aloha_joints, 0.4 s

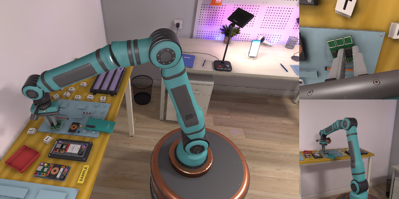R joints -22 14 97 0 68 84, 730 270 27, 1 0 -100, 88 47 0, 15. Camera 63 769 809, 24 -70 -67, -95 -32 0
[-0.386, 0.250, 1.699, -0.007, 1.186, 1.470, 0.13]

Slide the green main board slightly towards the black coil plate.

[-0.386, 0.242, 1.701, -0.007, 1.194, 1.540, 0.10]
